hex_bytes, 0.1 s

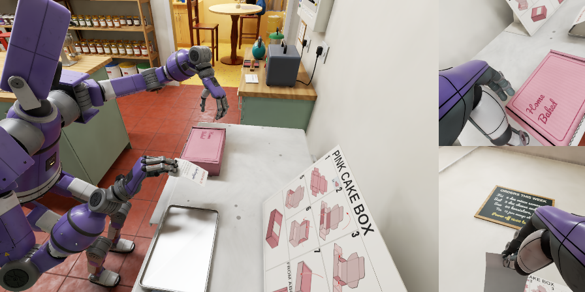R -138 445 459, 95 13 30, 14 -99 -2, 0, tips 15 41 124, 22 50 126, 4 54 125, -12 50 121. L -37 452 770, -19 97 -11, -79 -9 60, 63, tips 15 -8 124, 21 -86 125, 4 -86 126, -12 -87 122. Base. Camera 593, 0 63 78, 100 0 0

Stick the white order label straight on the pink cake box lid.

9317ED897800800800FFF80080080080080080080080080080080080080080080080080080059B800800800800800800800800800800800800800800800
